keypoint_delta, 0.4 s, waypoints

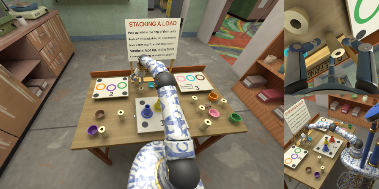R -40 647 747, -20 94 28, -54 -35 76, 65, tips 0 -40 146, 35 20 146, -35 20 146. Base. Head -6 49. Camera 738, 0 75 66, 100 0 0

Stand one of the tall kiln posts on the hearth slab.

R500500500493497509506505490t500500500i491495501m509495501 B500500500 E502500
